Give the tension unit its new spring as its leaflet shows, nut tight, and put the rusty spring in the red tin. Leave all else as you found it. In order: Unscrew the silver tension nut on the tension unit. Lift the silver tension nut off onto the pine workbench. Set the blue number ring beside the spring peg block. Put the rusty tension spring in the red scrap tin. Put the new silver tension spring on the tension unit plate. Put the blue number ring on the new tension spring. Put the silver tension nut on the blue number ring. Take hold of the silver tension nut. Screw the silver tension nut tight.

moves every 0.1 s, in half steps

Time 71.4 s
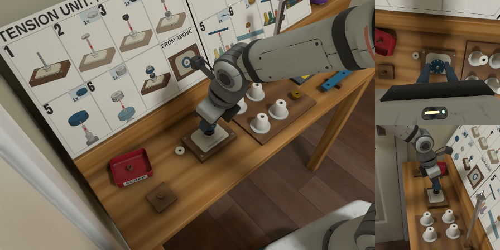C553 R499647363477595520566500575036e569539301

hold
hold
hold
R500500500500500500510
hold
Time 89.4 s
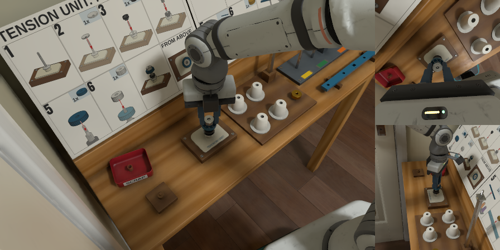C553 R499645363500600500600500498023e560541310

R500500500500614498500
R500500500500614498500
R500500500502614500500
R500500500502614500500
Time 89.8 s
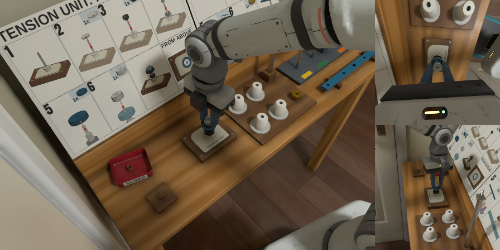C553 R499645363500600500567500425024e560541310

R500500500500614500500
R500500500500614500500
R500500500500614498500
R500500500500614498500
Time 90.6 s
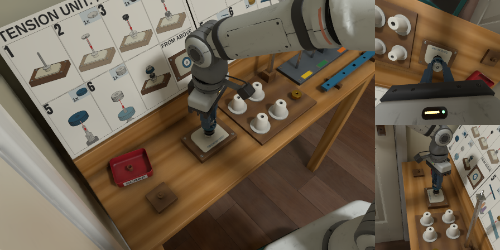C553 R499645363500600500452500412023e560541310

hold
hold
R500500500500488500510
R500500500500472500507
R500500500500438500500
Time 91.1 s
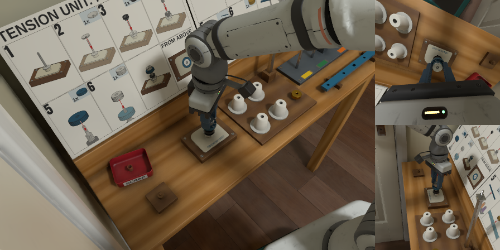C553 R499645363500600500460500408031e560541310

R500500500500406500500
R500500500500390500500
R500500500500386500500
R500498500498386500500
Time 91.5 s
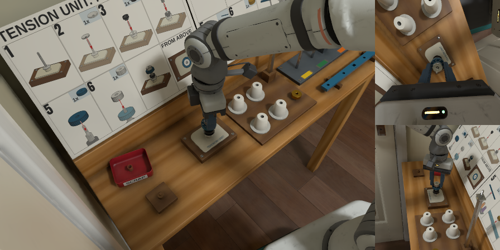C553 R499645363500600500532500405030e560541310

R500498500498386500500
R500500500498386501500
R502500500500386502500
R502500500500388500500
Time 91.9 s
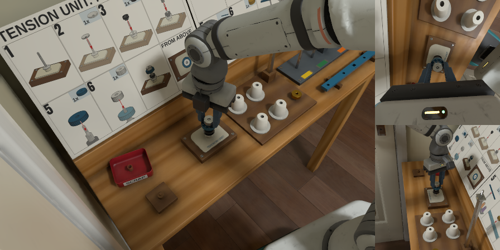C553 R499645363500600500586500450030e560541310

R500500500500388500500
R498500500498386500500
R500500500500386500500
R500500500500386500500
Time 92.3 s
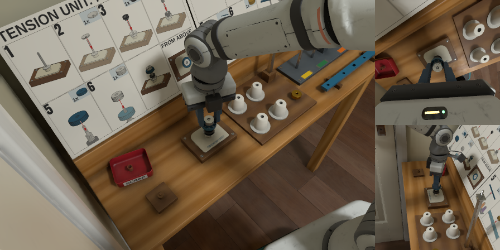C553 R499645363500600500592500538030e560541310

R500500500500386500500
R500498500498386500500
R500498500498386500500
R500500500500388502500
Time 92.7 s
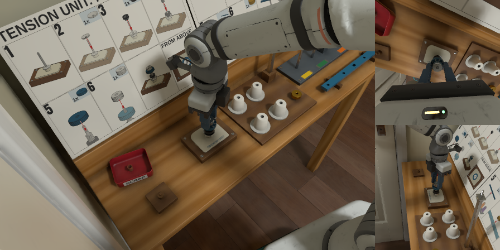C553 R499645363500600500535500594030e560541310

R500500500500388502500
R502500500500386500500
R500500500500386500500
R500500500500386500500
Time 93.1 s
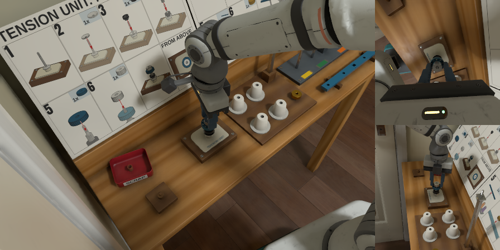C553 R499645363500600500456500590030e560541310

R500500500500386500500
R500500500500386500500
R500500500498388500500
R500498500498388500500
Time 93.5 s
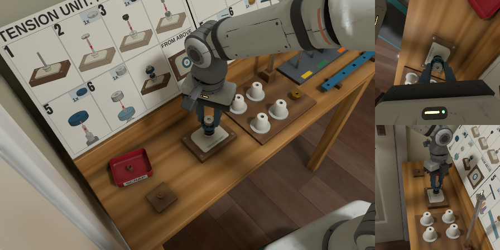C553 R499645363500600500404500529030e560541310

R500498500500386502500
R500500498500386502500
R500500498500394500500
R500500500500432500500
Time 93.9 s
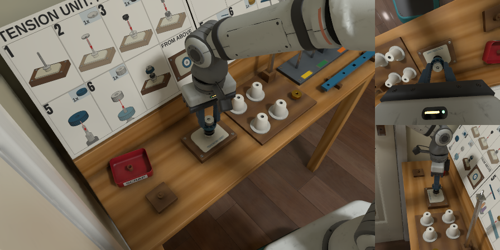C553 R499645363500600500412500452030e560541310

R500500500500474500500
R502500500500496500500
R500500500
hold
hold
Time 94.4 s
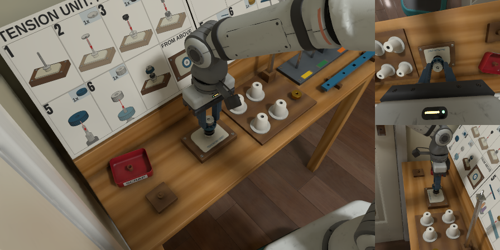C553 R499645363500600500419500442030e560541310

R500500500500512500489
R500500500500528500500
R500500500500562500500
R500500500500594500500
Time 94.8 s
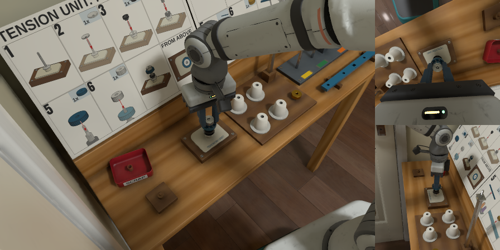C553 R499645363500600500405500470024e560541310

R500500500500610500500
R500500500500614500494
R500500500500614498500
R500500500500614498500
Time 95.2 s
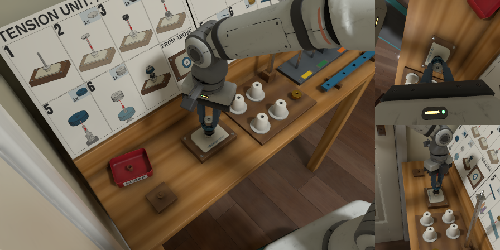C553 R499645363500600500413500549024e560541310

R500500500502612499500
R500500500500614498500
R500500500500614500500
R500500500500614500500
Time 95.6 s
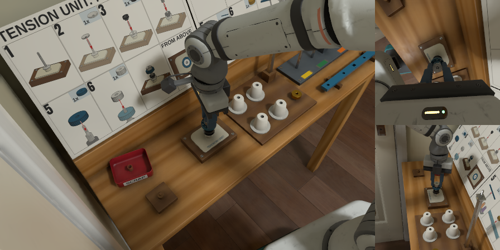C553 R499645363500600500466500594024e560541310

R500500500500614500500
R500500500500614498500
R500500500500612498500
R500500500502612499500
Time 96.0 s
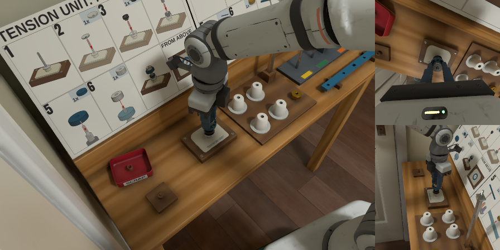C553 R499645363500600500554500584024e560541310

R500500500502614500500
R500500500502614500500
R500500500500614500500
R500500500500614500500
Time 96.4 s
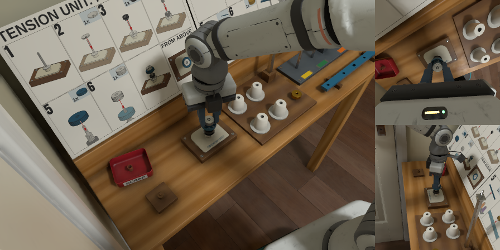C553 R499645363500600500598500518024e560541310

R500500500500614498500
R500500500500614498500
R500500500500612498500
R500500500500612500500
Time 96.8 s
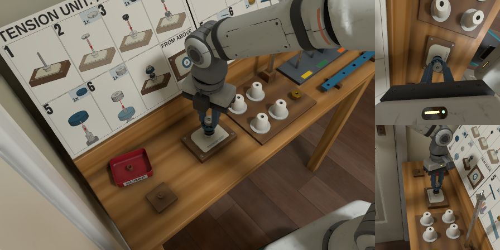C553 R499645363500600500581500441024e560541310

R500500500500614500500
R500500500500614498500
R500500500502614499500
R500500500502614499500
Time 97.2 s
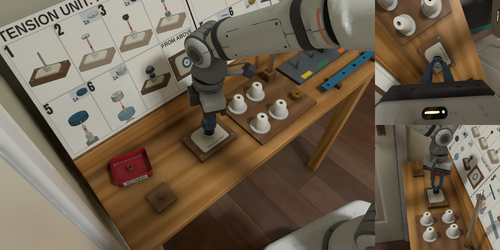C553 R499645363500600500512500401024e560541310

R500500500502614500500
R500500500500606500500
R500500500500568500500
hold
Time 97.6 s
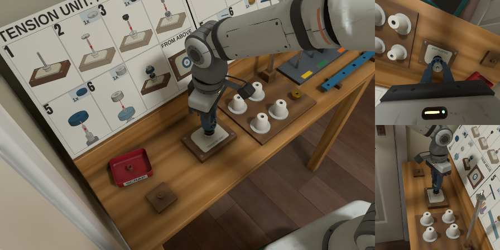C553 R499645363500600500453500412024e560541310

R500500500500504500500
hold
hold
R500500500500488500510
R500500500500472500507
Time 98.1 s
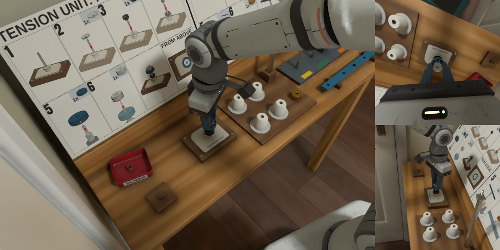C553 R499645363500600500458500409024e560541310

R500500500500438500500
R500500500500406500500
R500498500500390500500
R500498500500388502500
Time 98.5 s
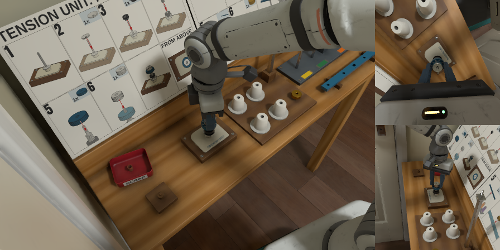C553 R499645363500600500523500403031e560541310

R500500500500386502500
R502500500500386500500
R500500500500386500500
R500498500498388500500
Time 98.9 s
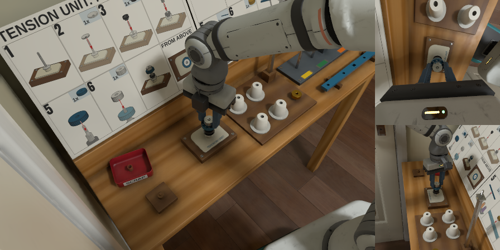C553 R499645363500600500587500450031e560541310

R500500500498388500500
R500500500500386500500
R500500500500386500500
R500498500500386500500
